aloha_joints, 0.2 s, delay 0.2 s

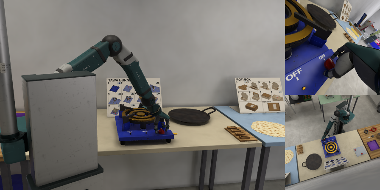R joints 91 49 100 -6 5, 67 -612 893, 5 -1 -100, -9 -100 0, 34, tips 15 13 124, 15 80 125, 6 44 72. Torso joints 708. Base. Camera -970 248 1464, 79 -55 -26, -56 -83 3
[1.588, 0.860, 1.740, -0.109, 0.087, 0.35, 0.015, 0.013, 0.124, 0.015, 0.080, 0.125, 0.006, 0.044, 0.072, 0.708, 0.000, 0.000, 0.000]

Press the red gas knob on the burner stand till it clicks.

[1.586, 0.818, 1.750, -0.072, 0.037, 0.36, 0.015, 0.012, 0.124, 0.015, 0.080, 0.125, 0.006, 0.044, 0.074, 0.708, 0.000, 0.000, 0.000]
